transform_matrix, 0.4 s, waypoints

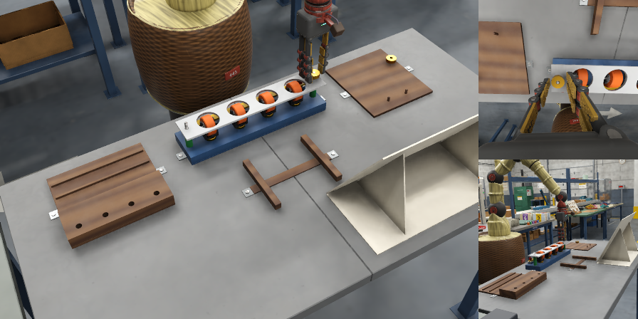R 507 26 116, 0 0 -100, -18 -98 0, 38. Camera 1237 -832 992, -53 43 -73, 67 74 -5
matrix: 0.984 -0.180 0.003 0.507 -0.180 -0.984 -0.004 0.026 0.004 0.003 -1.000 0.116; gripper: 0.038

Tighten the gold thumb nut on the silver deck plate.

matrix: 0.984 -0.179 0.003 0.508 -0.179 -0.984 -0.007 0.027 0.004 0.007 -1.000 0.116; gripper: 0.017
